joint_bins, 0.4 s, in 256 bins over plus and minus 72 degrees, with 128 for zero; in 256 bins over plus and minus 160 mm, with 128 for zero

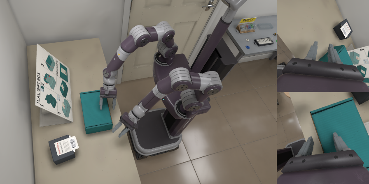R joints -13 25 43 83 -107 -30 -132, 474 21 97, 17 54 -83, 98 -19 7, 66. L joints -11 -13 80 94 -135 34 18, 457 205 125, 71 27 -65, 65 -63 44, 36. Torso joints 707. Base. Camera 620 619 1270, -26 -48 -84, -95 28 14

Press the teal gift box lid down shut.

128 128 128 128 128 128 128 179 135 128 121 126 140 112 137 98 128 128 128 128
